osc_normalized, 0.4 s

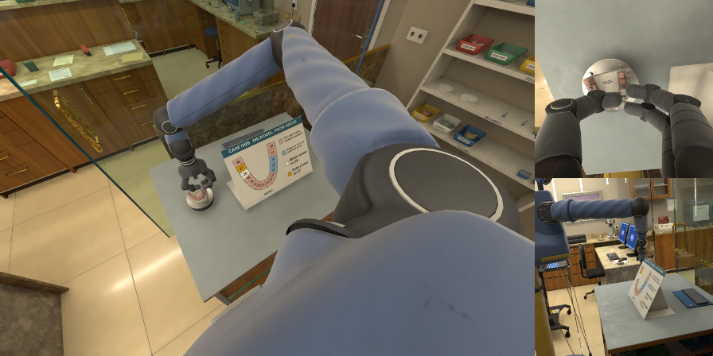R 695 -226 972, 0 -3 -100, -33 -94 3, 3, tips 0 -14 158, 15 12 160, -15 11 160. Base. Head -45 52. Camera 111 -60 1725, 43 -43 -79, -71 -71 0

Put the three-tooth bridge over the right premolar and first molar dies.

[0.003, 0.007, -0.058, 0.001, 0.002, -0.022, 1.00, 0.000, 0.000, 0.000, 0.000, 0.000, 0.000, 0.000, 0.000, 0.000, 0.000, 0.000, 0.000, 0.000, 0.000]
